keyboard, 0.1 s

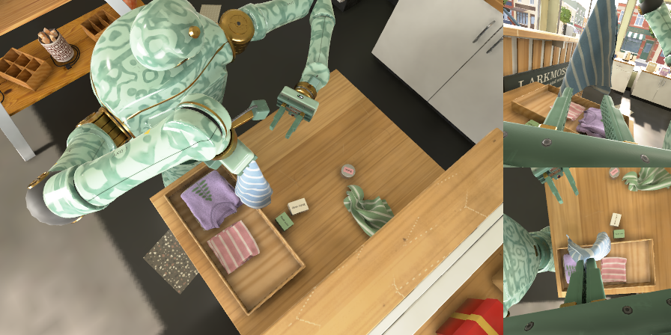R -30 559 236, 22 95 22, 70 0 -71, 2. L 77 744 387, -52 1 -85, -85 0 52, 40. Base. Camera 1011, -1 94 34, 100 1 0

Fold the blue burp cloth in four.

R> x1
